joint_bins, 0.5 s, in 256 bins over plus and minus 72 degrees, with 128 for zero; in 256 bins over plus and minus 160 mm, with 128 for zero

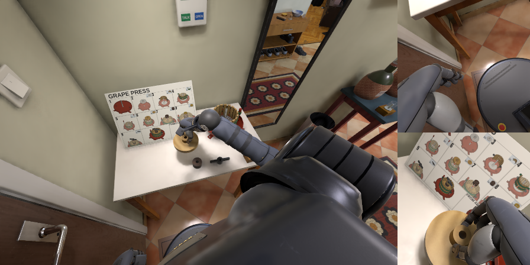R joints -2 33 -8 120 24 -73 32, 466 -260 158, 2 16 -99, 100 -9 0, 17, tips 14 25 124, 15 68 125, 6 44 63, -10 42 56, -22 41 51. L joints -36 11 -17 133 4 -85 16, 180 131 58, -48 -8 -87, -87 13 47, 96, tips 15 12 123, 21 -106 124, 4 -106 125, -13 -107 122, -28 -104 102. Torso joints 795. Base. Head -39 53. Camera 106 -49 743, 47 -38 -80, -63 -78 0

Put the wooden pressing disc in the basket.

128 139 150 122 139 121 133 5 128 128 128 128 128 128 128 128 128 128 129 127 128 128 128 129 129 130 127 131 128 127 255 128 128 128 128 128 128 128 128 128 128 128 128 128 128 128 128 128 128 128 128 128
